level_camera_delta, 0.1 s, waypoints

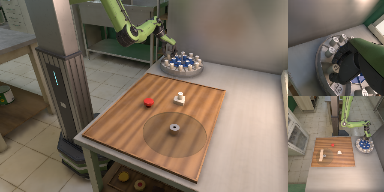R 155 506 1237, -2 100 0, 100 2 -3, 26, tips 15 26 124, 24 67 125, 6 68 125, -11 42 59. Base. Camera 568, 0 56 83, 100 1 0

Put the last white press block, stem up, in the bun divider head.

R514458490506487485501t500500500i500502500m501501500r500499506
